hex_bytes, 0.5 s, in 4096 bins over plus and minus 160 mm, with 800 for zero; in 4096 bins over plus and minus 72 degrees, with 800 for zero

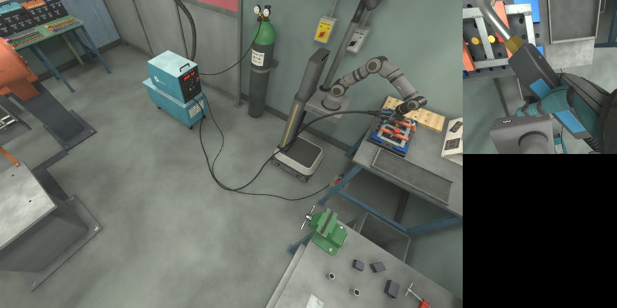R 1005 924 942, -1 49 87, -15 86 -48, 52, tips 29 10 107, 20 112 91, 4 37 80. Base. Camera 1325, -1 83 56, 100 2 0

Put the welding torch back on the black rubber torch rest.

823C2E47580796075989E800800800800800800800800800800800800
